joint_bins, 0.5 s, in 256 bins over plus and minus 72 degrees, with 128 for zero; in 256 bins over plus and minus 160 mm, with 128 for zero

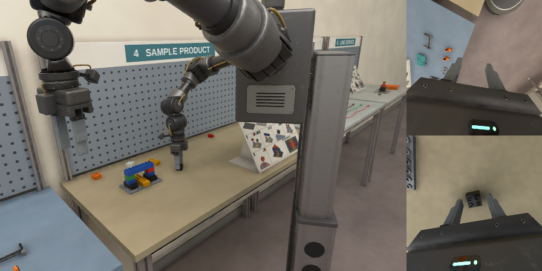R joints 74 32 -118 95 -54 -17 -33, 449 -260 27, 0 0 -100, 8 -100 0, 54. L joints 137 55 -136 117 -74 19 -146, 440 420 380, 0 0 -100, -93 36 0, 54. Torso joints 930. Base. Camera 53 870 575, 22 -92 -32, -97 -23 -3

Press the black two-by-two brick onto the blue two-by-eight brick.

127 128 128 126 129 128 127 0 128 128 128 128 128 128 128 124 128 128 128 128
